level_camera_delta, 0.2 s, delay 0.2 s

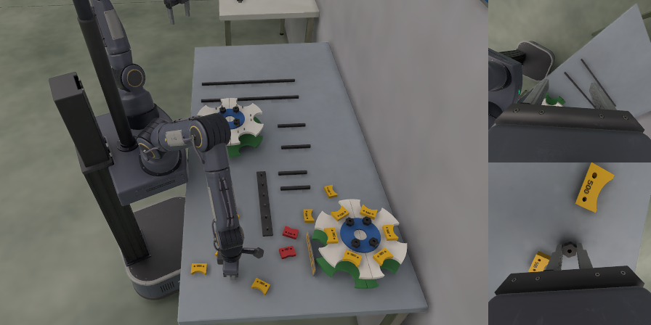R -52 1197 595, 1 100 0, -4 0 -100, 26. L -292 813 1606, 0 100 0, 65 0 76, 81. Base. Camera 2036, -1 74 67, 100 1 0

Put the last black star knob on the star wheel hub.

R502462512500491500488 L500500500 B500500500
